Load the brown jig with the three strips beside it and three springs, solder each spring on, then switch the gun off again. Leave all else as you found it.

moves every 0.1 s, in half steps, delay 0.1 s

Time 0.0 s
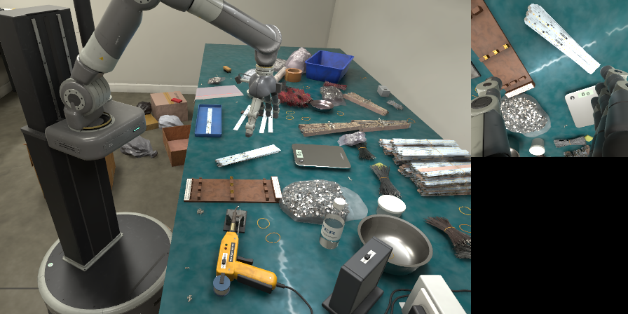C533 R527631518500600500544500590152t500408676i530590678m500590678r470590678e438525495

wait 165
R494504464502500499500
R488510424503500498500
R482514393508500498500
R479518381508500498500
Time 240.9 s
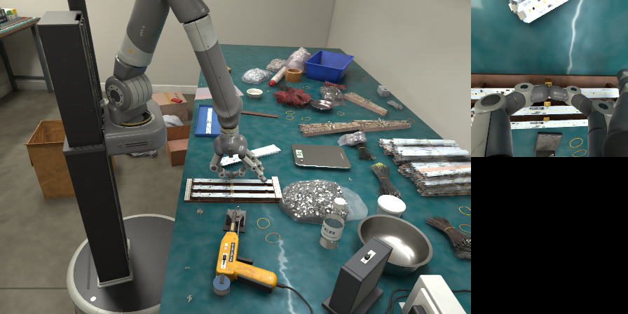C533 R504674490509600501600491503000t500488657i530611668m500509660r470611668e453517494

hold
hold
hold
hold
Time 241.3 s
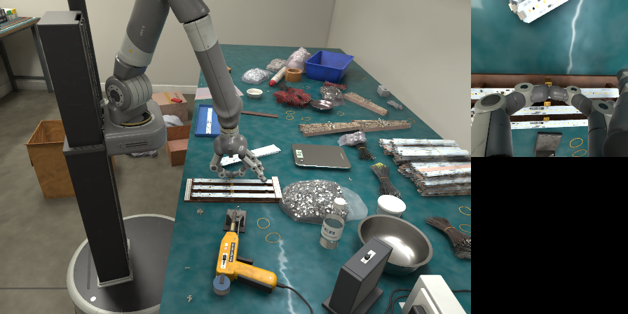C533 R504674490509600501600491503000t500488657i530611668m500509660r470611668e453517494

hold
hold
hold
hold
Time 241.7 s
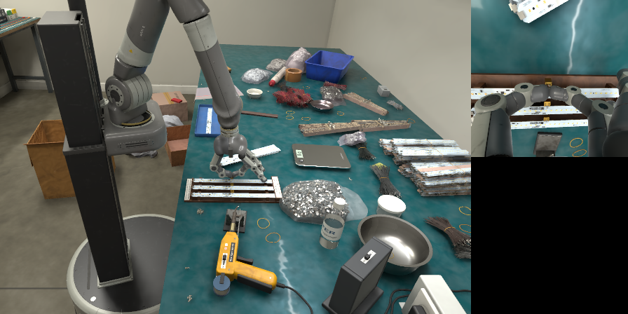C533 R504674490509600501600491503000t500488657i530611668m500509660r470611668e453517494

hold
hold
hold
hold
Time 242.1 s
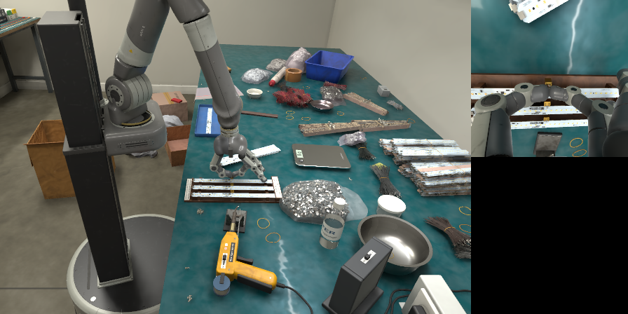C533 R504674490509600501600491503000t500488657i530611668m500509660r470611668e453517494

hold
hold
hold
hold
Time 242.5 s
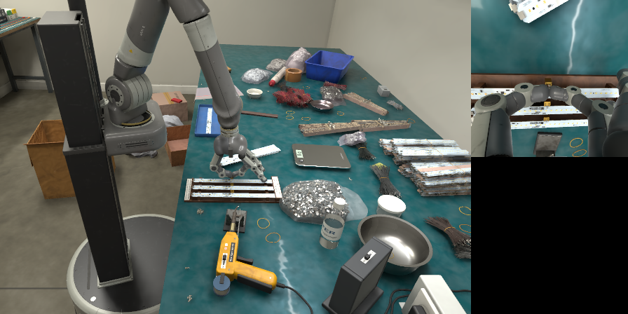C533 R504674490509600501600491503000t500488657i530611668m500509660r470611668e453517494

hold
hold
hold
hold
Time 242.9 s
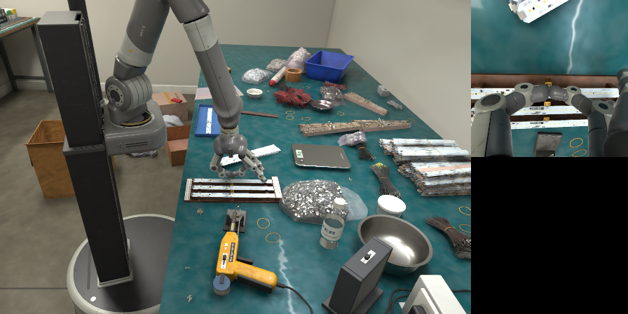C533 R504674490509600501600491503000t500488657i530611668m500509660r470611668e453517494

hold
hold
hold
hold
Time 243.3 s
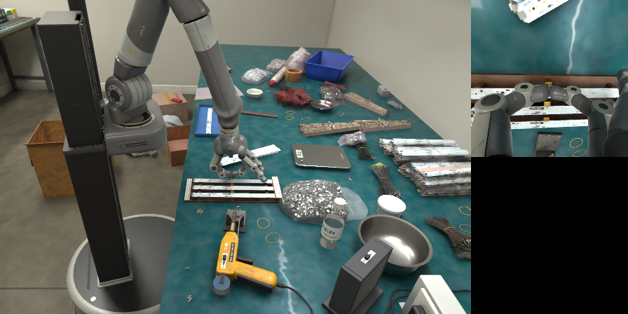C533 R504674490509600501600491504000t500488657i530611668m500509660r470611668e453517494

hold
hold
hold
hold
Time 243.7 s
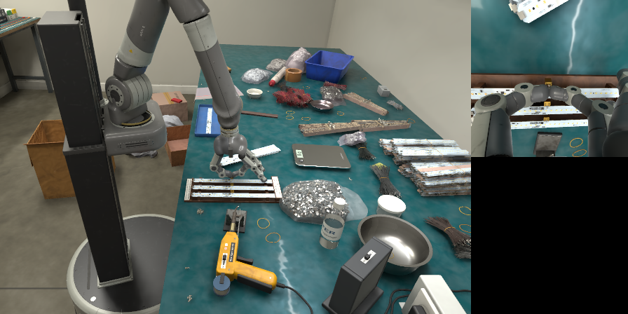C533 R504674490509600501600491503000t500488657i530611668m500509660r470611668e453517494

hold
hold
hold
hold
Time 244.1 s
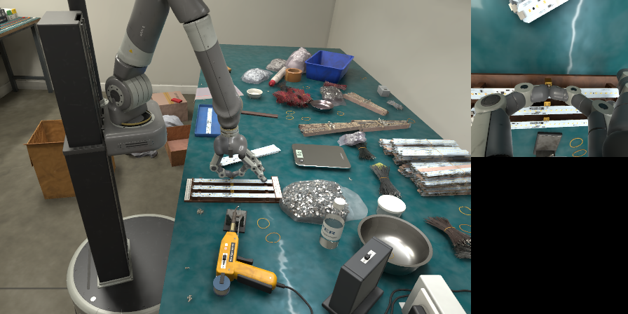C533 R504674490509600501600491503000t500488657i530611668m500509660r470611668e453517494

hold
hold
hold
hold
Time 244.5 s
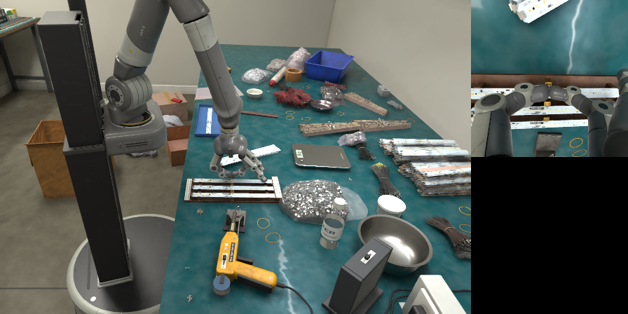C533 R504674490509600501600491503000t500488657i530611668m500509660r470611668e453517494

hold
hold
hold
hold
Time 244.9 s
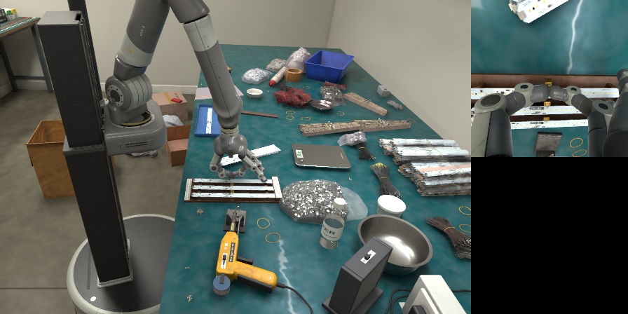C533 R504674490509600501600491503000t500488657i530611668m500509660r470611668e453517494

hold
hold
hold
hold
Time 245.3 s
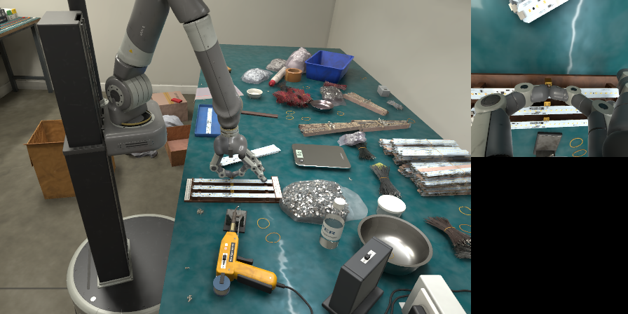C533 R504674490509600501600491503000t500488657i530611668m500509660r470611668e453517494

hold
hold
hold
hold
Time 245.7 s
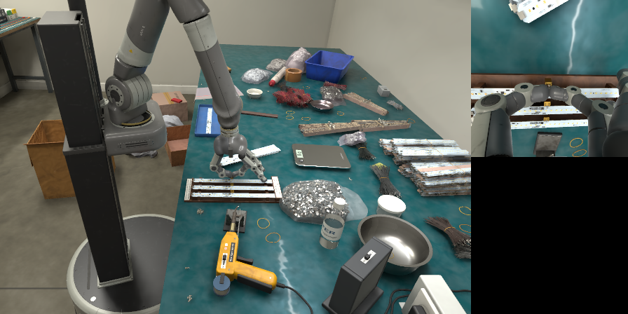C533 R504674490509600501600491503000t500488657i530611668m500509660r470611668e453517494

hold
hold
hold
R502500499
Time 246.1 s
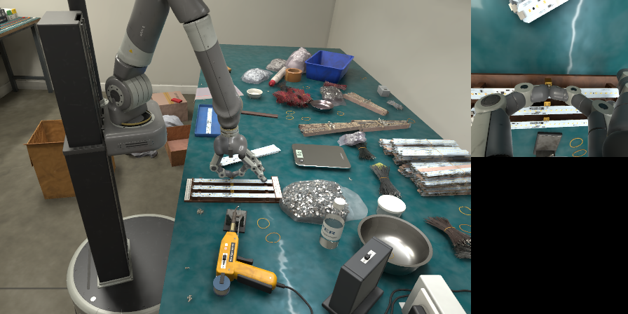C533 R504674490509600501600491503000t500488657i530611668m500509660r470611668e453517494

R503502496
R501504497
R502504499
R500504500
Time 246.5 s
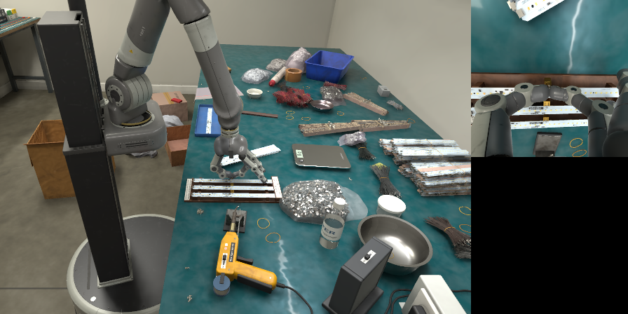C533 R504674490509600501600491503000t500488657i530611668m500509660r470611668e454517493

R500504500
hold
hold
hold
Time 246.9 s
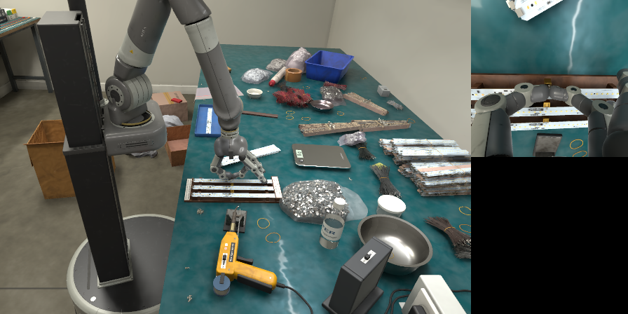C533 R504675490509600501600491503000t500488657i530611668m500509660r470611668e455517493

hold
hold
Ri500506496m500499499r500506495
Rt500499500i500510493m500501500r500510493
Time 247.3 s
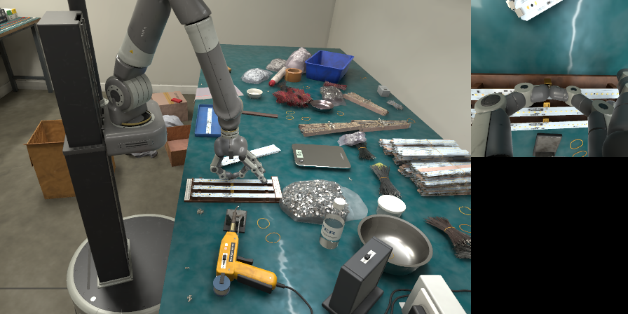C533 R504675490509600501600491503000t500488657i530611668m500509660r470611668e455517493

Rt500492501i500511492m500508500r500511492
Rt500493500i500507494m500508500r500508494
Rt500495500i500504496r500504496
Rt500497500i500504496
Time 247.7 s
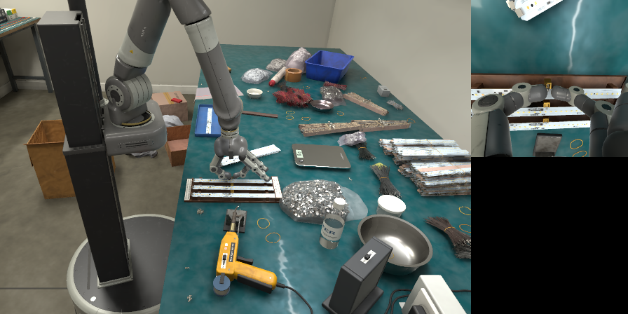C533 R504675490509600501600491503009t500482657i530621660m500515660r470623659e455517493

Rr500502498
Ri500503497
Ri500503497
hold
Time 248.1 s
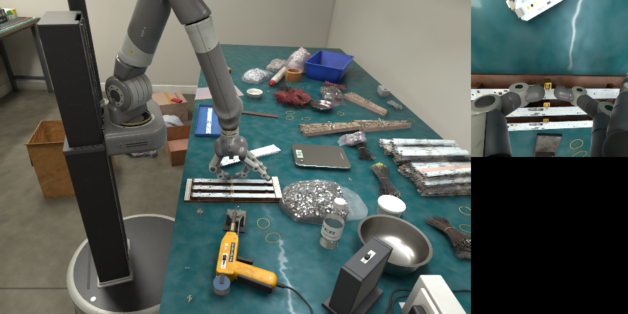C533 R504675490509600501600491503013t500481657i530620661m500517660r470625657e455517493

Ri500503497
hold
Ri500503497
Ri500503497
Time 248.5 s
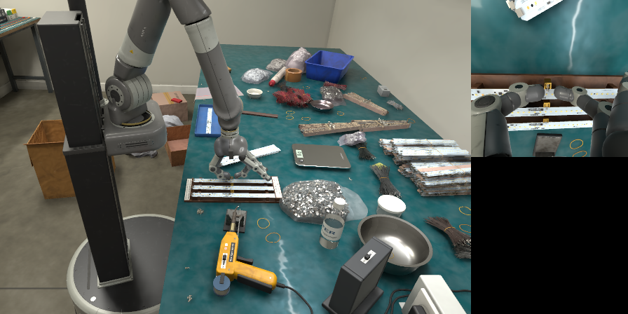C533 R504675490509600501600491503013t500481657i530618663m500517660r470625657e455517493

Ri500503497
hold
hold
hold
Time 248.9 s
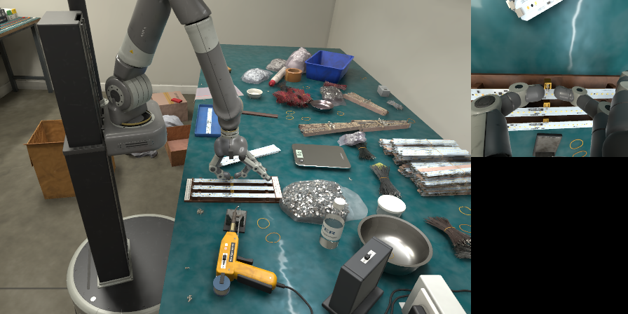C533 R504675490509600501600491503013t500481657i530616665m500517660r470625657e455517493

Ri500506495
hold
hold
Ri500505496
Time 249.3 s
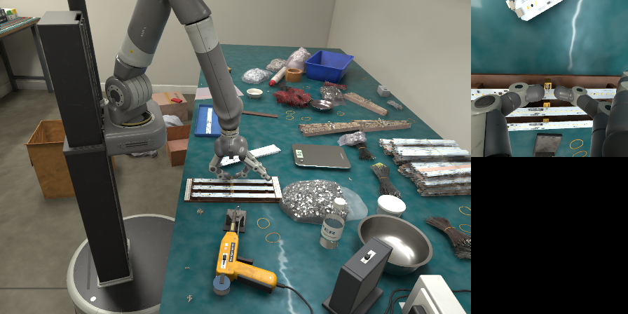C533 R504675490509600501600491503013t500481657i530618663m500517660r470625657e455517493

Ri500505496
Ri500505496
Ri500504496
hold
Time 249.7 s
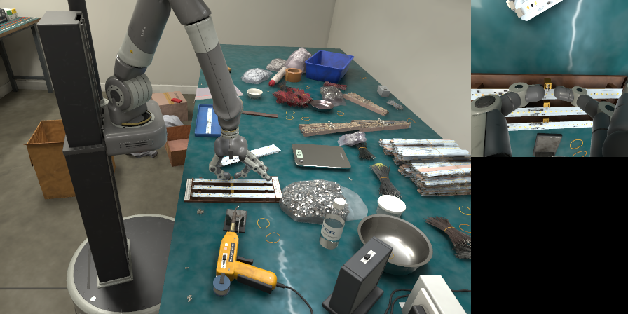C533 R504675490509600501600491503013t500481657i530623659m500517660r470625657e455517493

Ri500503497
Ri500505496
Ri500503497
Ri500502498
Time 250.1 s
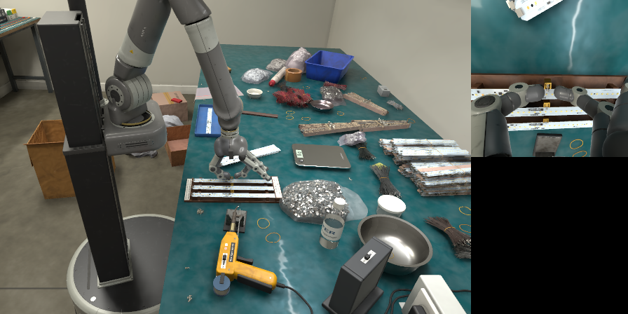C533 R504675490509600501600491503013t500481657i530624658m500517660r470625657e455517493

hold
hold
hold
hold
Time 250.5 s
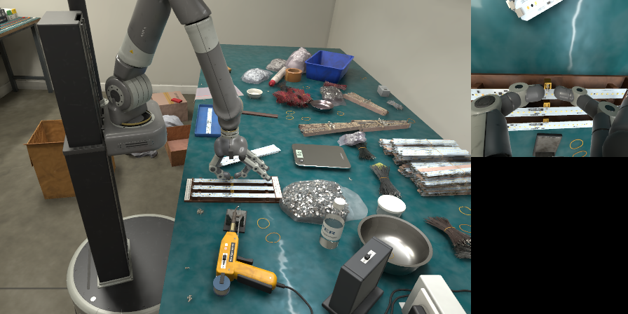C533 R504675490509600501600491503013t500481657i530625657m500517660r470625657e455517493

hold
hold
hold
hold
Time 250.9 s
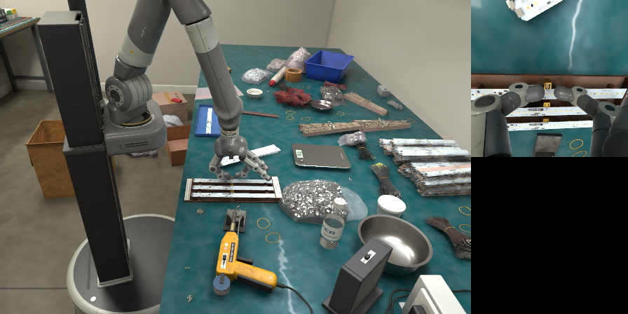C533 R504675490509600501600491503013t500481657i530625657m500517660r470625657e455517493

hold
R500476500m500501500
R499448498
R498420488498502501500
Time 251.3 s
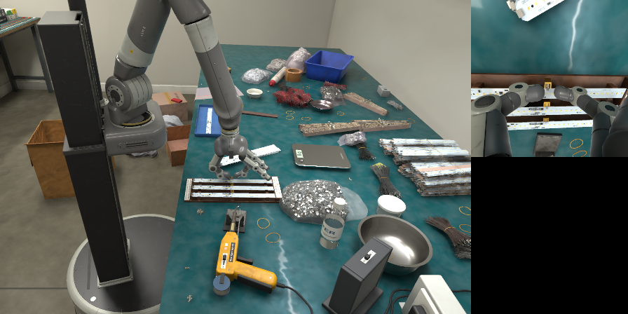C533 R504671490509600500600491503013t500481657i530625657m500517660r470625657e449515495

R496408472498504501500
R492420440495508503500
R485442408491512505500
R484454390492516507500
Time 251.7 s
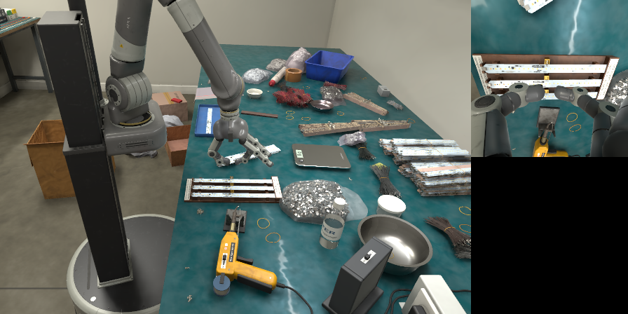C533 R503653480508600497600492499014t500481657i530625657m500518660r470625657e434510500

R482456386492516507500
R482458386490516506500
R482458386490516506500
R482458386490516506500
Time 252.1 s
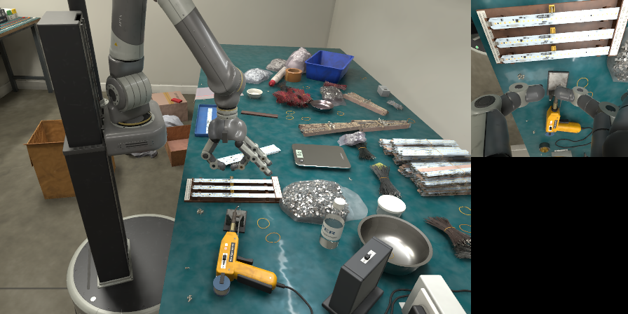C533 R499644456504599490599495488014t500481657i530625657m500518660r470625657e432509498

R481458387488516507500
R482458389489514509500
R486462396490514508500
R489470415491512505500
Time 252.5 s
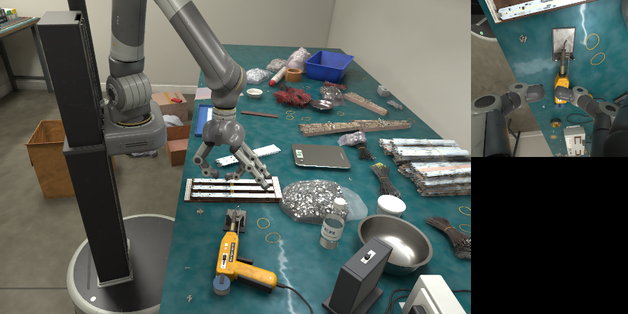C533 R495634431497599483597499477014t500481657i530625657m500518660r470625657e434511494

R489478440493508504500
R494488469
hold
hold
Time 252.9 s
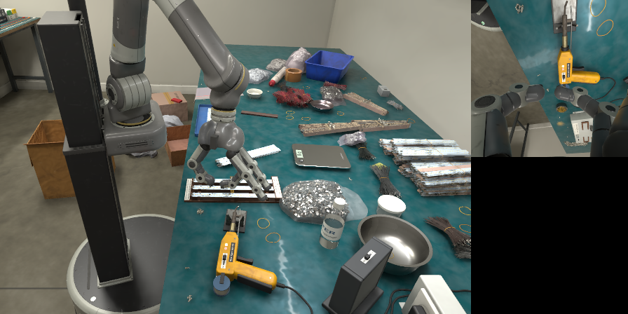C533 R493631420494598481596500472014t500481657i530625657m500518660r470625657e435511491

hold
hold
hold
hold
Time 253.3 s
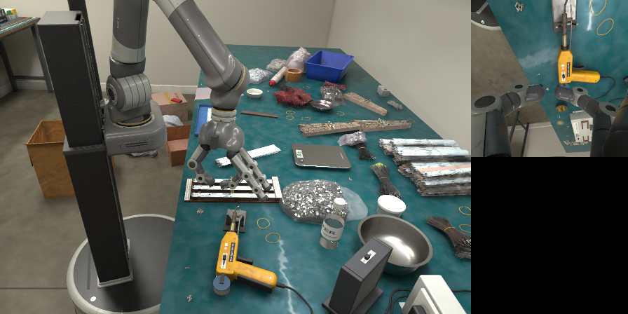C533 R493631420494598480596500472014t500481657i530625657m500518660r470625657e435511491

hold
hold
hold
hold
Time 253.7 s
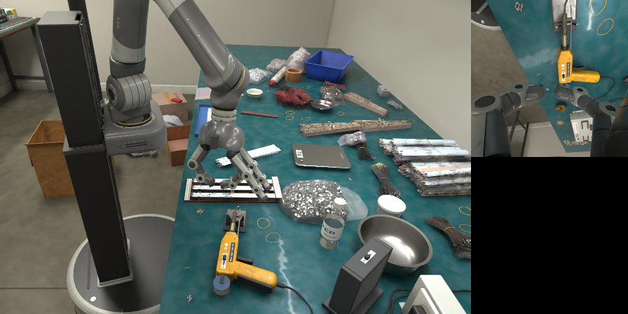C533 R493631420494598480596500472014t500481657i530625657m500518660r470625657e435511491

hold
hold
hold
hold
